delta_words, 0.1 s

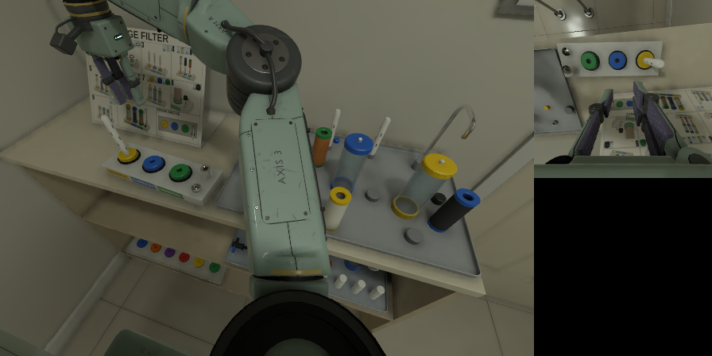R -305 264 475, 0 100 0, -92 0 39, 32. Base. Head 18 49. Camera 1327, 0 75 66, 100 0 0

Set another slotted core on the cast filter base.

R right 67 down 3 away 8 ccw 1 B500500500 E500500
